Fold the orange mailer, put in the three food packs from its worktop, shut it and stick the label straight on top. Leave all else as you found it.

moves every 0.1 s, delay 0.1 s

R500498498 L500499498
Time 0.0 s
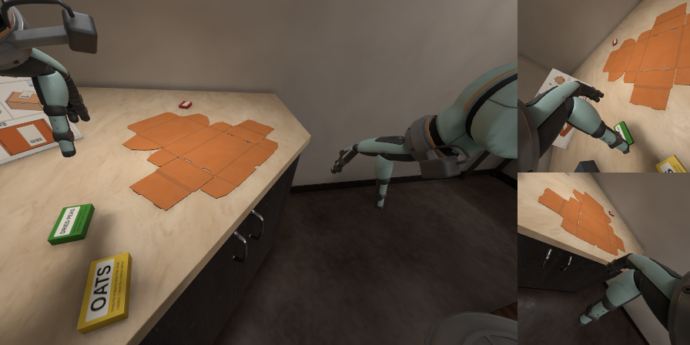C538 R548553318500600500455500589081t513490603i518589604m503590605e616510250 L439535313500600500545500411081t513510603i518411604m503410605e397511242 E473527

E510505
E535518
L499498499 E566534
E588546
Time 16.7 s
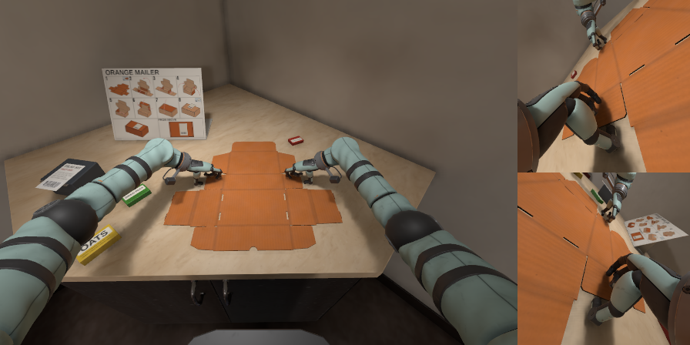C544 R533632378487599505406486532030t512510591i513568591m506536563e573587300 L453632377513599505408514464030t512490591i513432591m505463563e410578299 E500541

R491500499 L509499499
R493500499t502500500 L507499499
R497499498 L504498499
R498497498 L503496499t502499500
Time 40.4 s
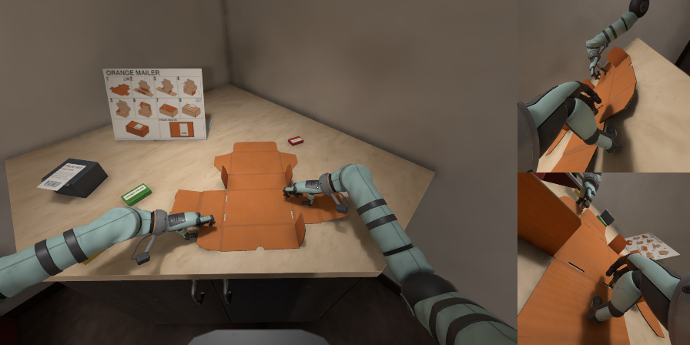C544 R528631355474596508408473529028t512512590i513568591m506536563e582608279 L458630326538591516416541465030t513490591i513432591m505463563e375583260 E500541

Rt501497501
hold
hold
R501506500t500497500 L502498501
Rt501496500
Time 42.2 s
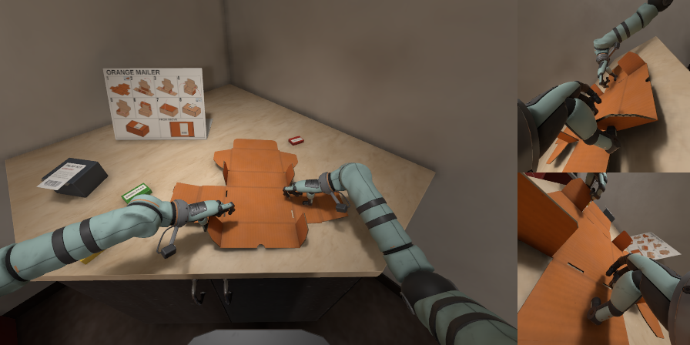C544 R528630355476597508408474529030t512510591i513568591m506536563e582608279 L477618328534592522423540450032t512492591i513432591m505463563e383587270 E500541

L530515505500482500500
L525523505501485500500t503496498
L518525502501492500500
Rt502496499 L508511500500498500500
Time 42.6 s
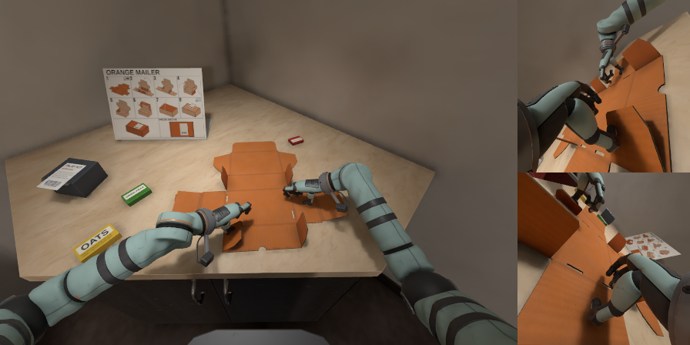C544 R528630355475597508408474529030t512510591i513568591m506536563e582608279 L486625330529591528434541437029t513489591i513432591m505463563e395603267 E500541

Rt502496499 L497485499500502500500
R500496499 L488468499499505501500
R501478499 L483463499497507503500
R501459500t501499499 L480462498496507505500t499501500
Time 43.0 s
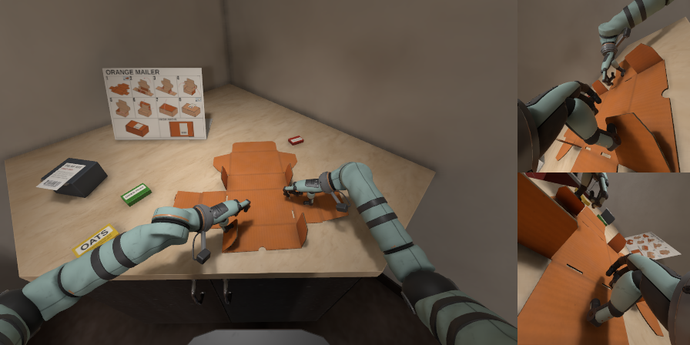C544 R528629354475597508408474529032t513507591i513568591m506536563e582607279 L484618329529592526431539439029t514489590i513432591m505463563e393601268 E500541

R500452498t500502499 L478462496496508506500
R499463497 L482470496496506504500
R500483498t499502500 L491485497
hold
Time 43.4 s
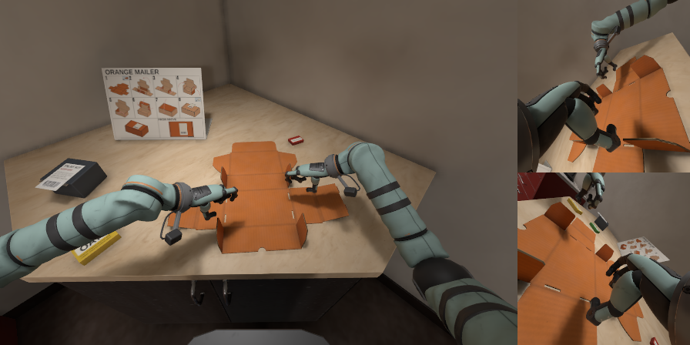C544 R528613354474596508408473529031t513509591i513568591m506536563e586602282 L475604328525595519423531444029t513489591i513432591m505463563e382581274 E500541

hold
R500499499 L501499500
hold
Lt500502502i499497502m500500501
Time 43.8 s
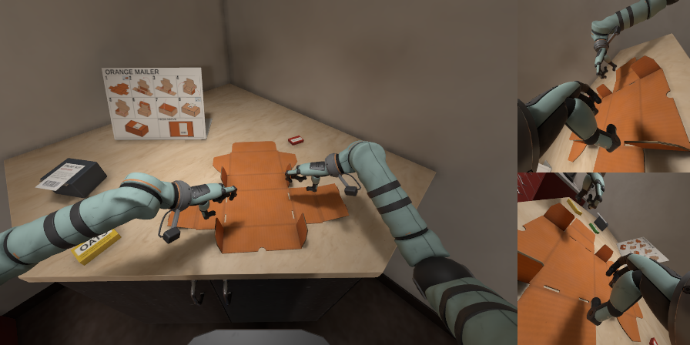C544 R528613354474596508408473529030t512510591i513568591m506536563e587601282 L475604328525595518423531444029t513489591i513432591m505463563e382580274 E500541

Lt501511508i500485505m500496513
Lt501523509i502474503m498471532
Lt500532502i504468498m498445531
Lt499531490i505474494m499435513
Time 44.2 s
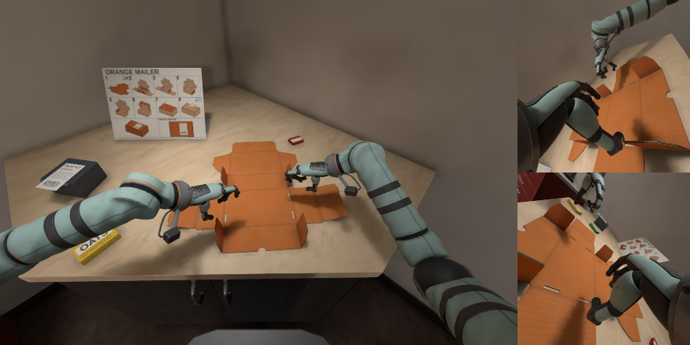C544 R528613354474596508408473529030t512510591i513568591m506536563e587601283 L475604328525595518423531444063t514505600i514411596m503449588e382580274 E500541

Lt499520489i503484495m501455498
Lm501476493
R500498499 Lm500491496
Lm500496497
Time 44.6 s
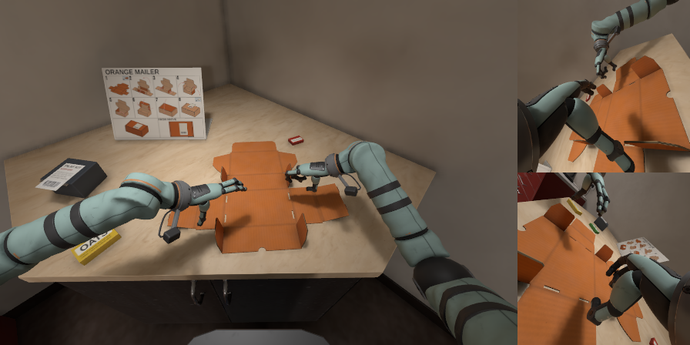C544 R528612354474596508408473529030t512510591i513568591m506536563e587601283 L475604328525595518423531444081t513531590i517389590m503391592e382580274 E500541

Rt501499501i500502503m500500501
Rt502496507i500507509m499502512
Rt501489512i502514513m498513530
Rt500483511i503514510m498539539
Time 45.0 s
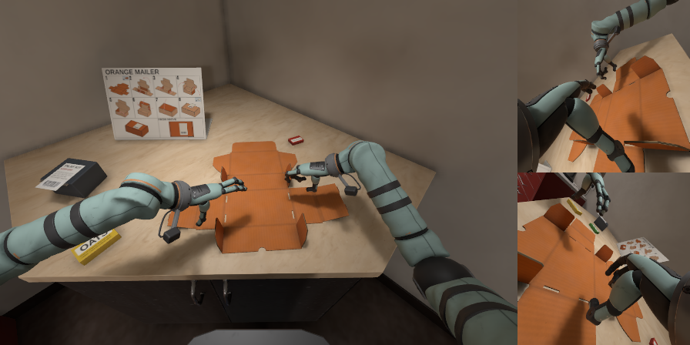C544 R528612354474596508408473529036t514507596i513574598m505537571e587601283 L475604328525595518423531444081t513531589i517389590m503390591e382580274 E500541

Rt499485505i505510504m499549528
Ri503505500m500536511
Rt499496499m500520500
Rm500508500
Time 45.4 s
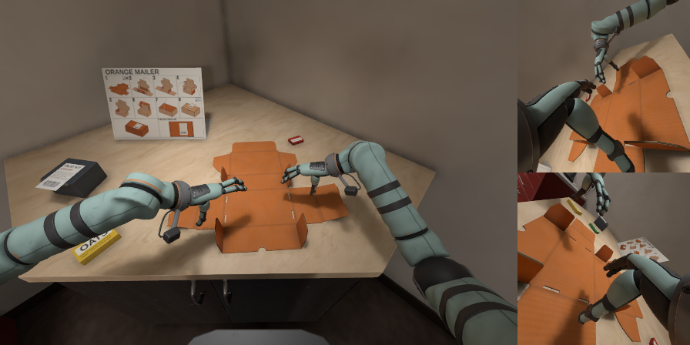C544 R528612354474596508408473529081t513491604i517588605m503584605e587601283 L475604328525595518423531444081t513531589i517389590m503390590e382580274 E500541

hold
hold
R511497494497506504500t500508501i500494501m500496500e504505491 L510500514496501506500t500497503i500506505m500503503
R521496488493511508500t500514501i500488501m500491499e512509481 L519501529492502512500t500491507i500512509m500509508
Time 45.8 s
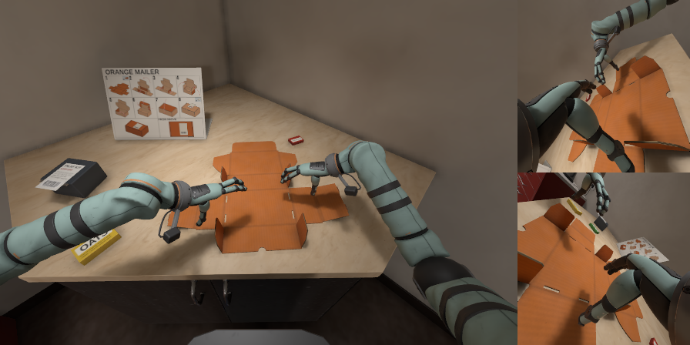C544 R529612354473596508409472530081t512490603i517588604m503589606e587601283 L476605329524596517423529444081t513531589i517390590m503390591e382580274 E500541

R526496486491513510500t500515501i500486501m500489500e516508478 L524500533491502514500t500489509i500516511m500511509
R527497486491513510500t500513500i500488500m500488500e516507478 L525502531492502513500t500491507i500516510m500512509
R525496486491513509500t500513500i500489500m500488500e515506477 L523508525493502510500t500494504i501509505m500513508
R524495485491513509500t500513500i500489500m500488500e514506477 L520516517495501507500t500496502i501506503m500506503
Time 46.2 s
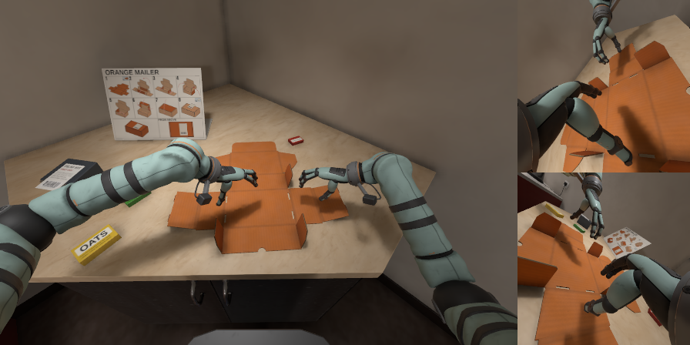C544 R539611348461592502422465552054t513507604i517572606m503576605e593605273 L485607343505600503417506444081t513520598i517407603m503402601e397574293 E500541

R523495485491513509500t500508500i500489500m500488500 L517525509498500504500t500495502m500506503
R523496485491513509500i500495500m500489500 L515531503t500494503
R522496487491513509500t500503500i500495500m500495500 L513532500t500497501i500504501m500502500
R522497489491513509500t500503500m500496500 L511530499t500485503i499512503m500508501
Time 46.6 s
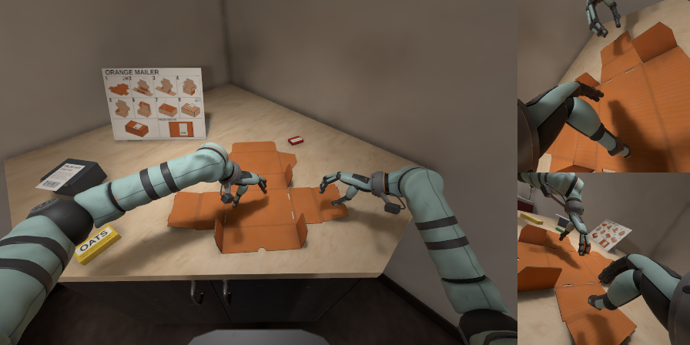C544 R551609341447585499442464573031t513517604i517561606m503561605e601608259 L493621347500600499417499445081t513514602i518412605m503410605e410579299 E500541

R521499493492513509500t500499500m500499500 L506523499t500497501i500499499m500501500
R520502498492513508500t501508498i500494498m500496499 L501516499i500495499
R517504502491514508500t500502500i501500500m500499500 L500513499t500504500m500497500
R515506506491514507500t500505499i500497499m500498499e497505494 L499511499
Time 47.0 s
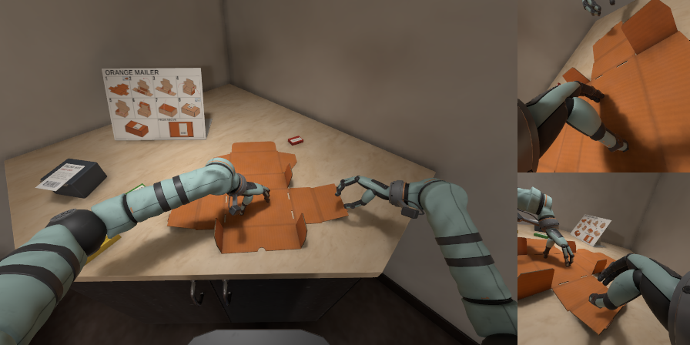C544 R559610340437578500460468586023t513521604i517556605m503558605e603608253 L495629347500600500417500444081t513510603i518412604m504412605e412583297 E500541

R515507509492514507500t500498501i500503501m500501501 L498507499
R515508511492514507500m500501500 Lm500498501
R515509512491514507500 L499506500
R515509512491514507500
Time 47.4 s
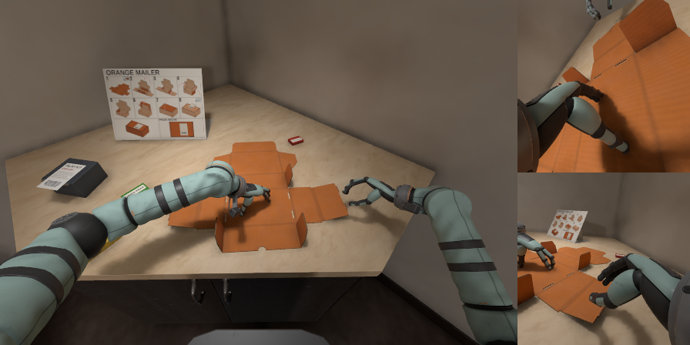C544 R566613345429570504483477596025t513520604i517558606m503559605e602610252 L495630348502600501417502444081t513511603i518411604m503411604e413585298 E500541

R513512510492513507500
R510518507494511507500
R506528504496507507500 Lm500498502
R499535500499502507500
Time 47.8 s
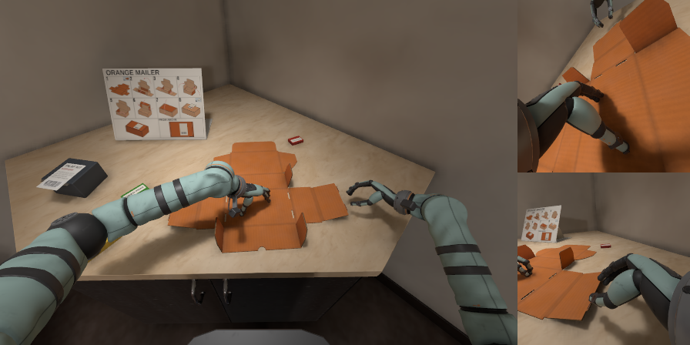C544 R571620349422562510503487599026t513520605i517559606m503559605e601611251 L495630348502600502417502444081t513511603i518411604m503411604e413585297 E500541

R484523498e480512496
R471507497e483510496 Lm500497501
R466500497e486508496 Lm500497501
R465498497e486508497
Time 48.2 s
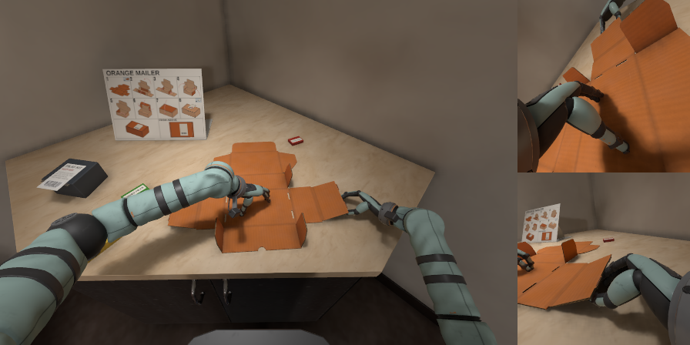C544 R562629348420558510504488599026t513520605i517559606m503559605e593617249 L495630348502600502417503444081t513511603i518411604m504411605e412585297 E500541

R467493499e487506499 Lm500497501
R469488500e489505502 Lm500497501
R470484500
R471480499i501500499 Lm500496501
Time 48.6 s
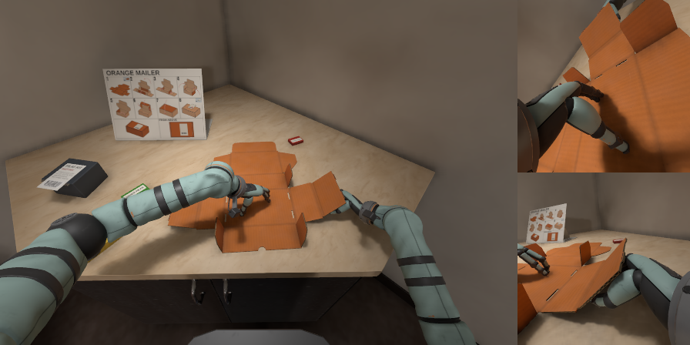C544 R548626347420559511504488599026t513520605i517559606m503559605e587619249 L495630348502600502417503444081t513511603i518411604m504411605e412585297 E500541

R471479498
R470481498
R470484499
R475489498e485504504 Lm499496500
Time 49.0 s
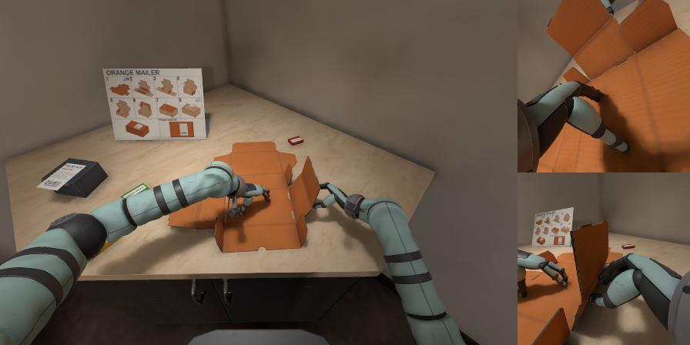C544 R535617346420559511504488599026t513520605i518559605m503559605e584620251 L495630348502600502417503444081t513510603i518411604m504411606e412585297 E500541

R500497491
R526503483500500498500i500500501 Lm499495500
R531504475501499494500
R525501470503496491500 Lm499496500
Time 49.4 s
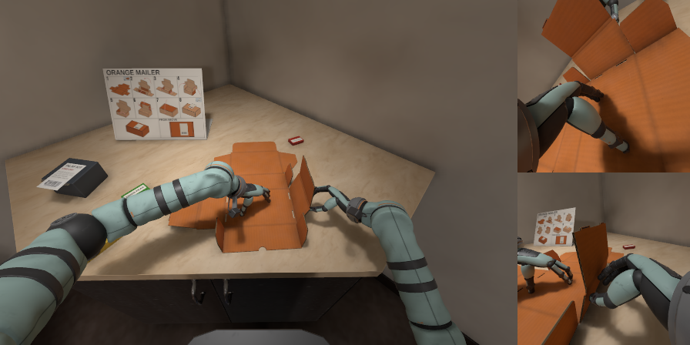C544 R538617341422561511504487599026t513520605i518559605m503559605e585621248 L495630348502600502417503444081t513510603i518411604m504410606e413585297 E500541

R513496471505492490500e518494478
R503491474507489490500e515494485
R498488475509487489500e516493488
R498488476509487489500
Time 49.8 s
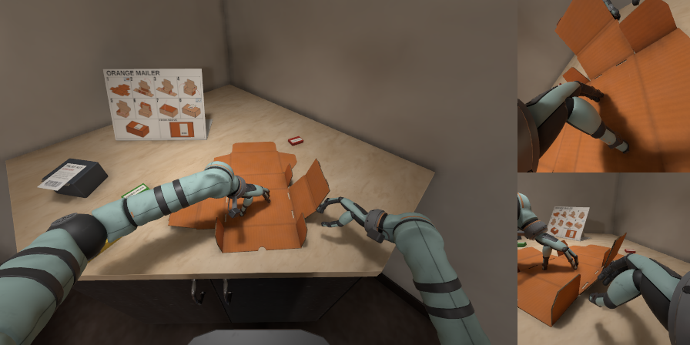C544 R543615328431572508489478597026t513520605i518559606m503559605e593619238 L495630348502600502417503444081t513510603i518411604m503410605e413585297 E500541

R496488480509487490500 Lm499496500
R494490486509487490500
R494493493509487489500 Lt501501500
R494495498509487489500
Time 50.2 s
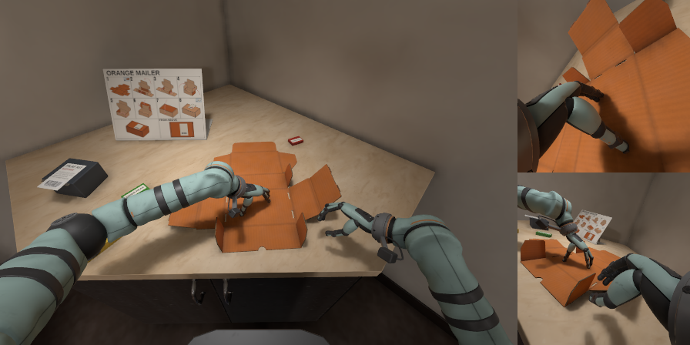C544 R541611320442581507466468588026t513520605i518559606m503559605e599615236 L495630348502600502417503444081t512510603i518411604m503410605e413585298 E500541

R495497501508487489500
R496497501508488490500e505495514 Lm500495500
R495498502509488490500e503497513
R494498502509487489500e503495515
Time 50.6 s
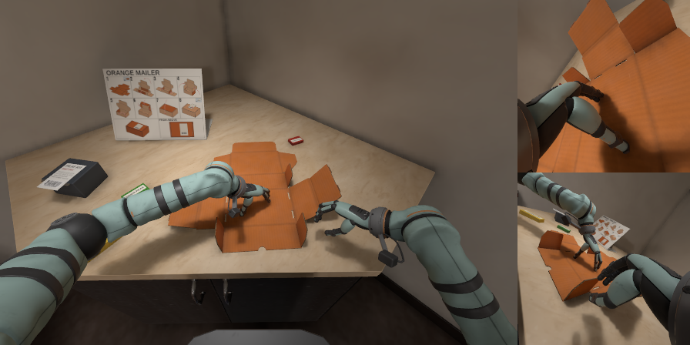C544 R539610319455589509444464575026t513520605i518559606m503559605e603612241 L495630348502600502417503444081t513510603i518411604m503411605e413585297 E500541

R494497503509487489500e504494516
R494498503509488490500
R494498503509488490500
R494498503509488489500
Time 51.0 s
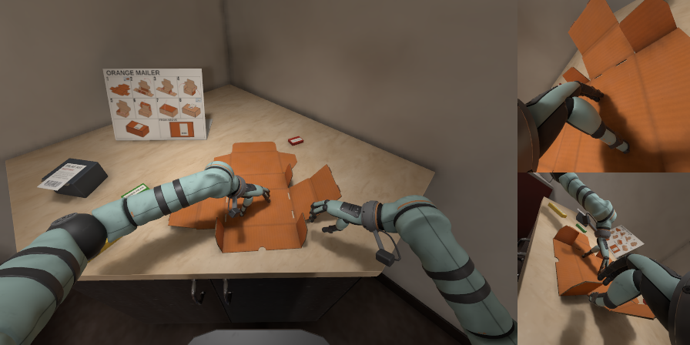C544 R537610320468594515426466557026t513520605i518559606m503559605e604610248 L495630348502600502417503444081t513510603i518411604m504410605e413585297 E500541

R493498503509487489500 Lm499495500
R493498504509487489500
R493498504509488490500
R494498503509488490500
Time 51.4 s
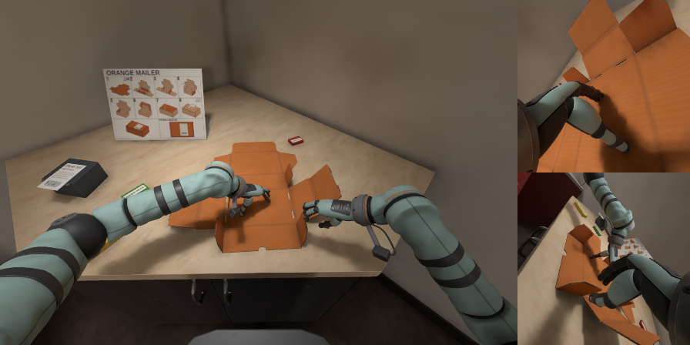C544 R534609322481595524411473537026t513520605i518559606m503559605e605607255 L495630348502600502417503444081t513511603i518411604m504410605e413585297 E500541

R494498503509488489500e498495516 Lt500501499
R494498503509487489500e496496516
R493498503509487490500
R494499503509488490500 Lm499497500
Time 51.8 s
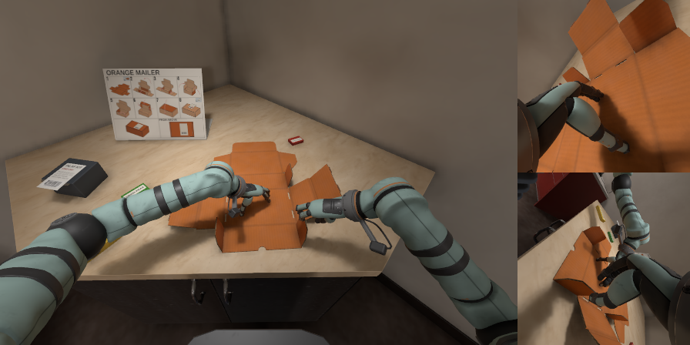C544 R531608323491593534402485515026t513520605i518559606m503559605e604605262 L495630348502600502417503444081t513511603i518411604m504410605e413585297 E500541

R495503502507490491500 Lt500493502i500505501m500502500
R496506502506492493500 Lt500485504i499510503m500506501
R498504502504495496500 Lt500475504i499515503m500509502
Lt500479504i500510502m500507502
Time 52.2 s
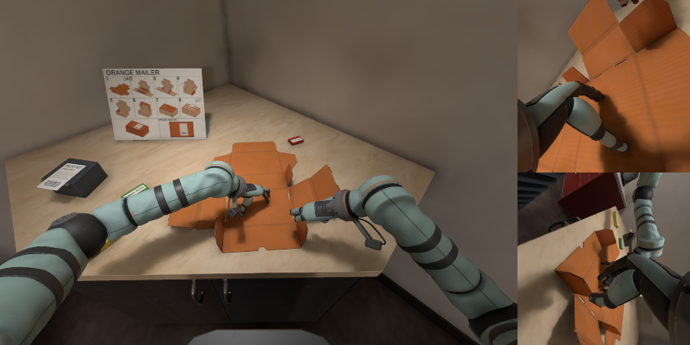C544 R529610324497590544400496500026t513520605i518559606m503559605e603603266 L495630348502600501417502444081t513509604i518416606m504411604e413585297 E500541

Lt500487503i500503501m500505502
Lt501495501i500498500m500502501
Lt501499500i500496499m500501501
Lt501502500i500496499
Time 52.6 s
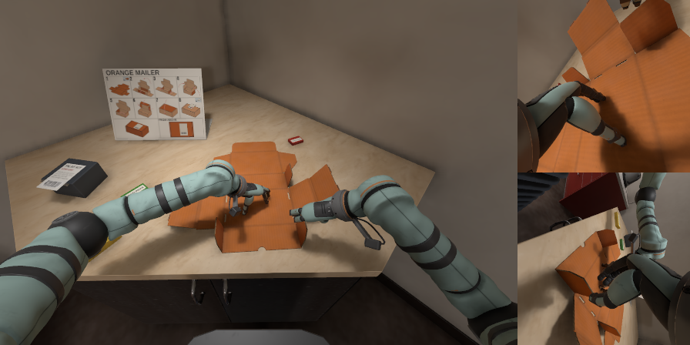C544 R529610325497590544400496500026t513520605i518559606m503559605e603603266 L495629348501600501417501444074t512503605i517419607m503412605e413585298 E500541

Lt501503500i500495499m500500501
Lt500503499
Lt500504499i500496499
R499499500 Lm500499500
